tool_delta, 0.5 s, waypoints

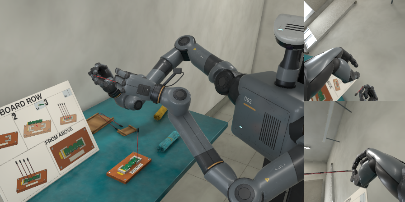R -199 472 1226, -49 -30 -82, -34 -80 50, 0, tips 17 38 108, 24 51 109, 6 44 66, -13 41 59. L -80 407 1082, -57 0 82, 79 27 55, 6, tips 17 -31 124, 25 -62 125, 6 -44 75, -13 -40 66. Camera 764, 2 42 91, 100 -5 0

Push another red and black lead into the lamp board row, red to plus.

R527524521461497514500t502505498i500497498m500500500r500500500 L500500500500500500501t500500500i500500500m500500500r500500500
